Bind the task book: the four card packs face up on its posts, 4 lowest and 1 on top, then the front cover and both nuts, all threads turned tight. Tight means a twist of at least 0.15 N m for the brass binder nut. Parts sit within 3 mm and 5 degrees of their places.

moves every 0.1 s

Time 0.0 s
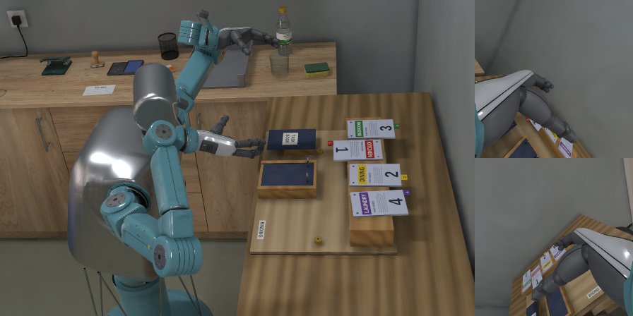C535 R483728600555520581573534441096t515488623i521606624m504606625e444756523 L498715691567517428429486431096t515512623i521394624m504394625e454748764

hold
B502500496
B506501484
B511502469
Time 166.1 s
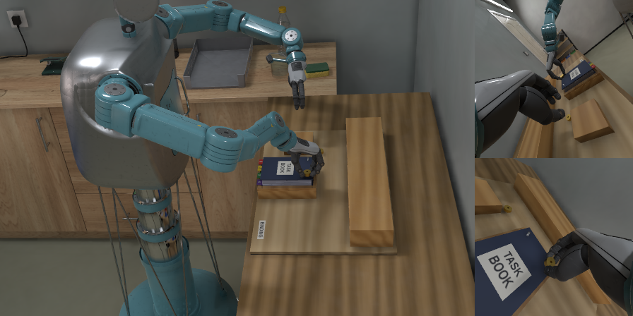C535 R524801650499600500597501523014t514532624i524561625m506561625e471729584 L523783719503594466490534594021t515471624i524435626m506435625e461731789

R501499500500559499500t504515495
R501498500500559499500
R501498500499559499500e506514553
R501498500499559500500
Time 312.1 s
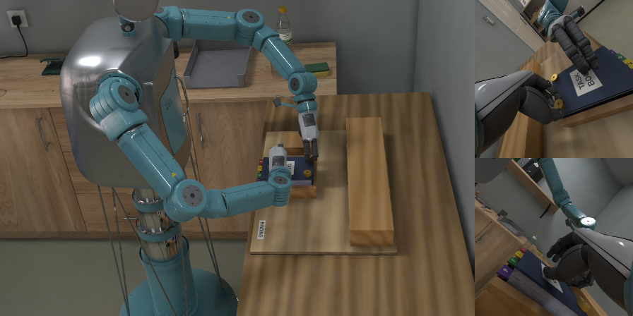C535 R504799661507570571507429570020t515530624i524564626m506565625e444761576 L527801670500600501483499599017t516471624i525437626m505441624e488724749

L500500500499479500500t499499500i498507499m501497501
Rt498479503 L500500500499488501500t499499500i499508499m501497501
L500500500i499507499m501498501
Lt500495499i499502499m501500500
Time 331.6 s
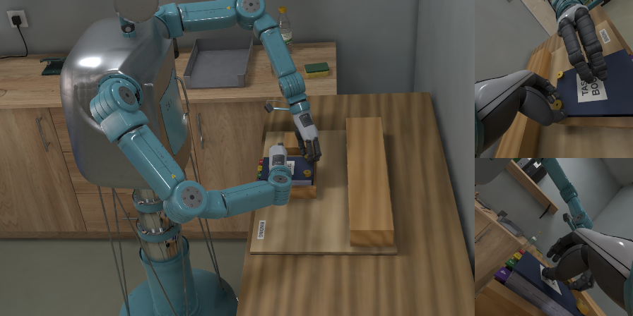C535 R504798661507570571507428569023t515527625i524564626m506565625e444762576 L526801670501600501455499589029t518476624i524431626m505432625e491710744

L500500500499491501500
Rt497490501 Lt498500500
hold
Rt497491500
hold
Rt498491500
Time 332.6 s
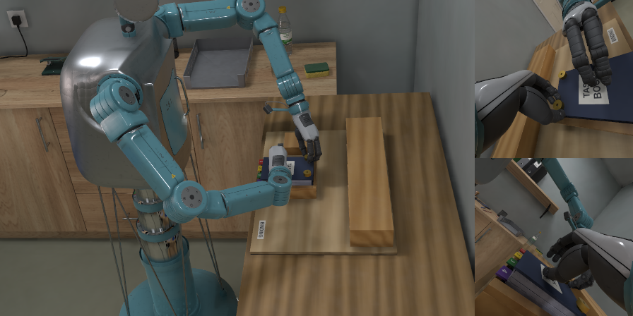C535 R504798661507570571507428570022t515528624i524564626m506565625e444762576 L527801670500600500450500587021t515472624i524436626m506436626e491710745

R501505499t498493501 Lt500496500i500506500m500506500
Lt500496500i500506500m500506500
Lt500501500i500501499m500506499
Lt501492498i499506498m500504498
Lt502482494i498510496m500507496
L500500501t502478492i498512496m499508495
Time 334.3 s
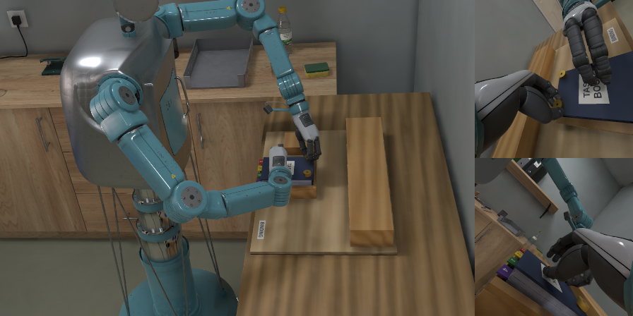C535 R504798661507570571507429570020t515530624i524564626m506565625e444762577 L527801671500600500450500587013t515468624i525440625m506441625e490711745

L501499500500511500500e499507504
L502499500501516500500
Rt497491502 L501499500500519500500i497511496
L501499500500522500500t499480493i497512496
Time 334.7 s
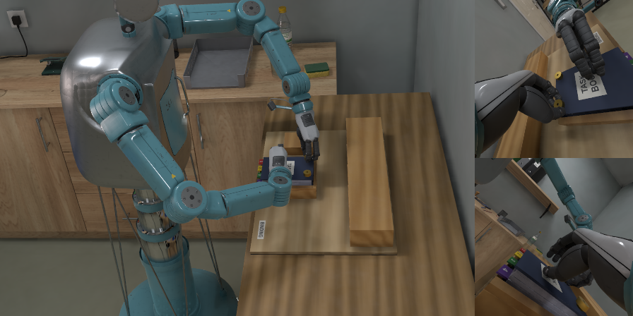C535 R504798661507570571507429570020t515530624i524564626m506565625e444762576 L527801671500600501468499595013t518469624i525440626m506442625e490717747

Rt497490501 L501499500500523500500t498481493m500506497
L500499499500523500500t497479492i497513495m500506497
L500499499499521500500t496477491i497516494m500507496
L500499499500517500500t494474490i497517494m500508496
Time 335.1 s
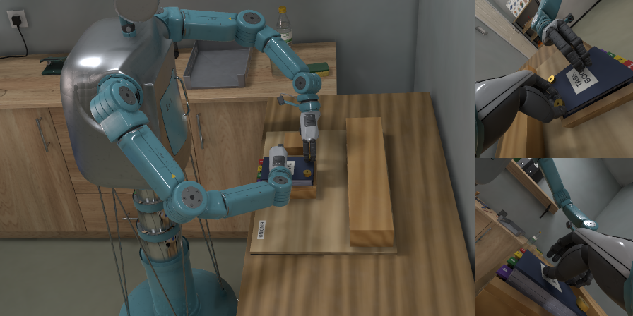C535 R504798661507570571507429570020t515530624i524564626m506565625e444762576 L527801670500600500499500600012t521468624i524439626m505443624e488726746

Rt497490501 L500499499500512499500t493475490
L500499499500508499500
Rt497490501 L500499499500507500500t492475490
L500499499500508500500
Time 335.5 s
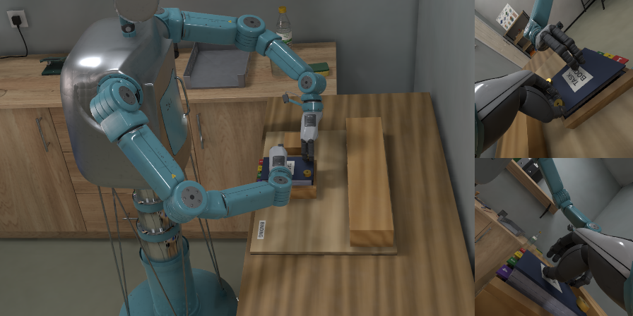C535 R504798661507570571507429570020t515529624i524564626m506565625e444762577 L527801670500600500512500599012t520468624i524439626m505444625e488729743

L500499499500508500500
L500499499500508500500
L500499499500508500500t492475490
R500500500 L500500500500498500500
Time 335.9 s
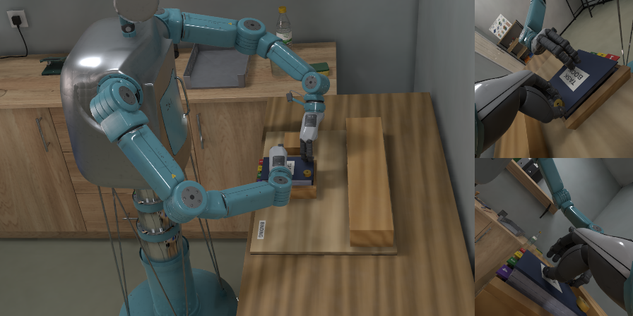C535 R504798661507570571507429570020t515529624i524564626m506565625e444762577 L527801670500600500523500597012t519468624i524439626m505443625e488730740

hold
hold
hold
Lt493475490
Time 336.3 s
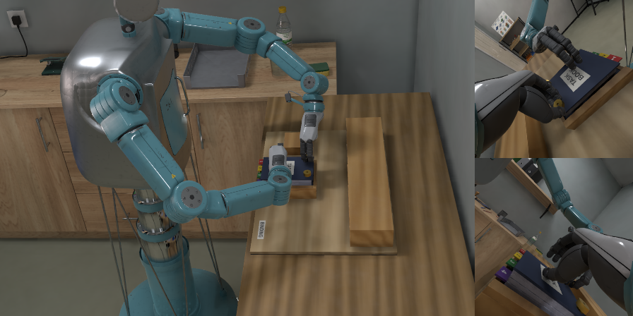C535 R504798661507570571507429570023t515527624i524564626m506565625e444762576 L527801670500600500518500598012t517468624i525440626m505443625e488730742

Rt498493502 L500500500500500500500t495482493i498511496m500506497
Rt498494502 L499500500500495500500t498495498i499503499m500502499
Rt498494501 L497500500501489500500t500501500i500499500m500499500
R501505499t498494501 L498500500501478500500t500501500i500498500m500499500
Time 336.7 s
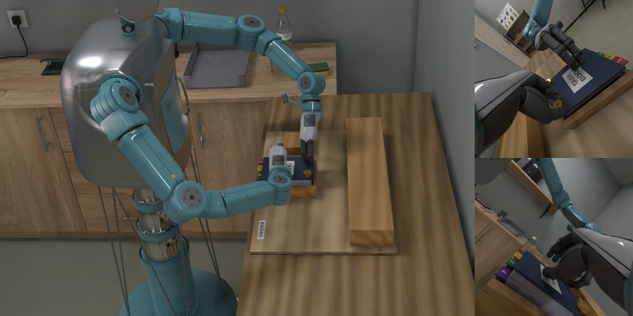C535 R504798661507570571507429570022t515528625i524564626m506565625e444762576 L527801670500600500510500599015t517470624i525439626m505442625e488729744

R501506499t498494500 L498500500500469500500t501501500i500498500m500498500e503474516
R500506500 L498500500500468500500t501501500i500497500m500498500
R500506500 L499500500500474500500t500505500i500493500m500492500
L500501500499479500500t499508500i499492500m501489500
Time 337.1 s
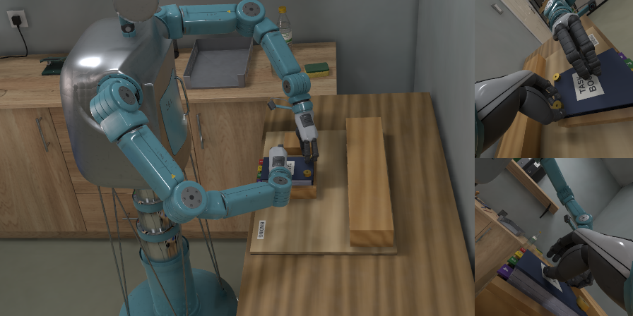C535 R504799661507570571507429570019t515531624i524564626m506565625e444762577 L526801670501600501466499594024t517473624i525434626m505436625e490717747

L500500501499480501500t498507500i499494500e503478493
L500500501499485501500t499502500m501496500
L500500500500492500500t499499500
Rt498490502 Li500501500
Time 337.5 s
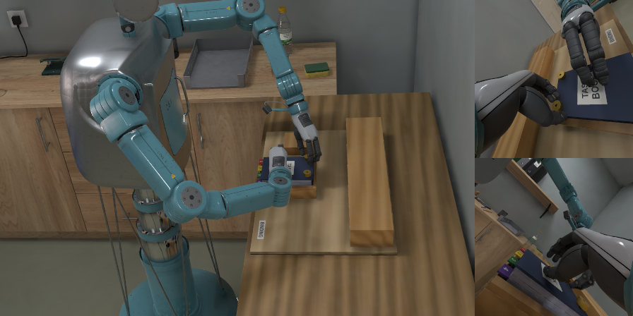C535 R504799661507570571507429570019t515531624i524564626m506565625e444762577 L526800670500600500451500587033t516477624i524430626m506430625e490712746

L501500500
hold
Lt500499500
Rt498489502
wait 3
Rt498488501 L500501500
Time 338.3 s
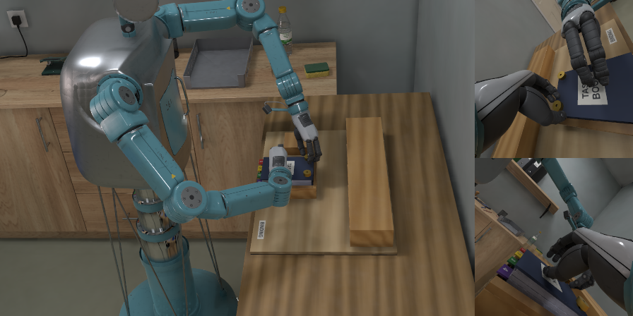C535 R504799661507570571507429570019t515530624i524564626m506565625e444762577 L526800670500600500450500587031t516476624i524431626m506430625e490712746

hold
hold
hold
L502501501t500497500i500505499m500503500
L503501502t500495500i500507499m500505500
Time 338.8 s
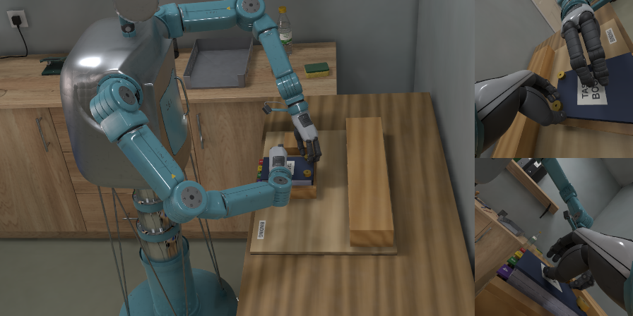C535 R504799661507570571507429570020t515530624i524564626m506565625e444762577 L526801670500600500451500587031t516476624i524431626m506430625e490712746

Lm500505500e499503503
L502500501t499496500i500505500m500505500
Rt498488502 Lt499496500i500504500m500505500
Lt500496500i500499500m500505500
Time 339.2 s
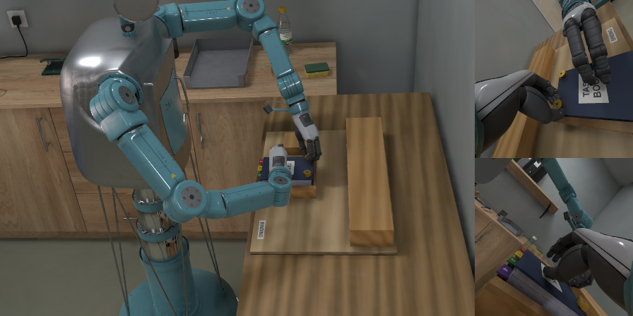C535 R504799661507570571507429570020t515530624i524564626m506565625e444762577 L527801671500600500450500587019t515471624i524437626m506437625e490713746

Lt500501500m500505500
Lt500499500i500501500m500501500
Lt501489497i499507499m500505498
Lt502480493i498511497m500508495
Lt501482494i498509497m500508496
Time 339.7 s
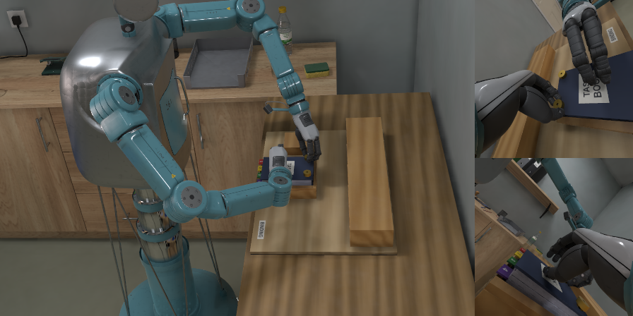C535 R504799661507570571507428570020t515530624i524564626m506565625e444762577 L527801671500600500450500587015t515469624i524438626m506439625e490713746

L500500500500502500500t502481494i498510497m499508496
L500500500500507500500e499506504
L501500500500513500500t503482494
L501500499500518501500
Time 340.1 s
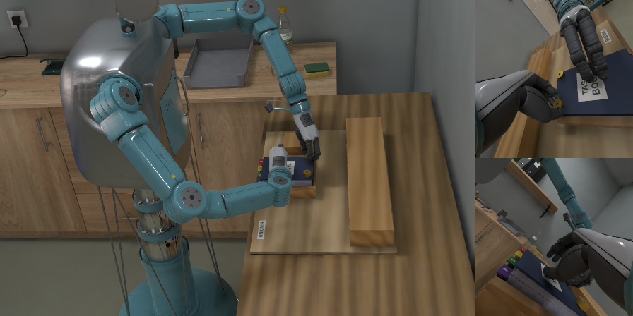C535 R504799661507570571507428570020t515530624i524564626m506565625e444762577 L527801671500600500459500591014t515468624i524438626m506440625e490715747

L501500499500521500500
L500500499500522500500
L500500499500522500500t500482494i499511496m500505498
Rt497488503 L499500499500523500500t499481494i499512496m500505498
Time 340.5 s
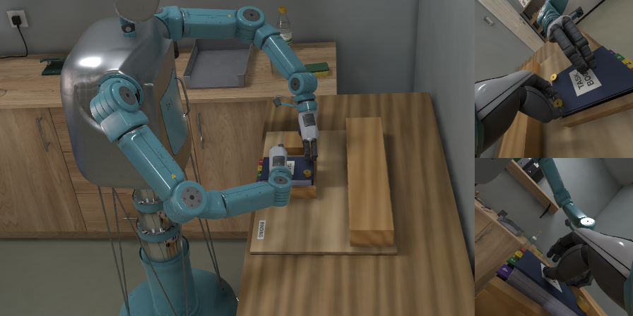C535 R504799661507570571507429570020t515530624i524564626m506565625e444762577 L527801671500600500488500599013t518468624i523437626m506442624e488724748

L499500499500523500500t498478492i498514495m500505498
L500500498500522500500t498476491i498515495m500507497
L500500498500519500500t498476490i497515494
Rt497487501 L499500498500514500500t497476490
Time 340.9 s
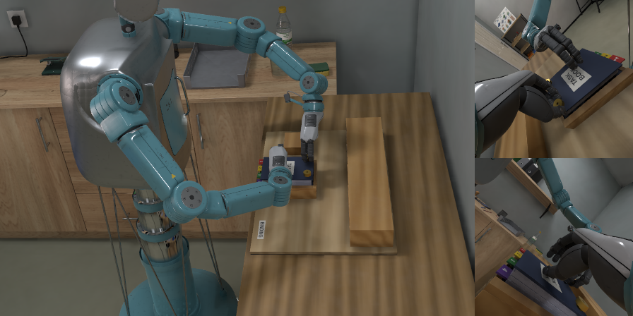C535 R504798661507570571507429570020t515530625i524564626m506565625e444762576 L527801671500600500517500598011t520467624i524438626m505443624e488730742

L499500498500510499500t495476490i497515494
L499500498500508499500
Rt497486501 L499499498500508500500
L499499498500508500500t493476490
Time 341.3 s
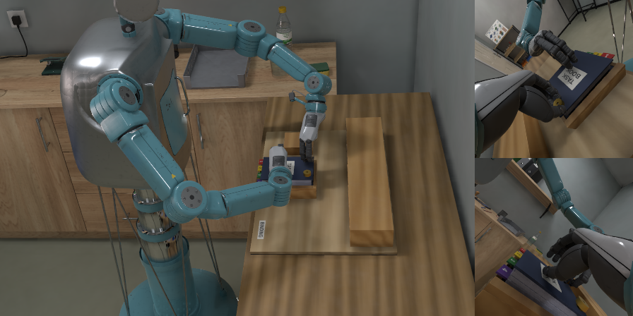C535 R504798661507570571507429570020t515530625i524564626m506565625e444762576 L527801671500600500529500596011t521466624i524438625m505443624e488731738

Rt497486501 L499500498501507500500
Lt492476490
hold
hold
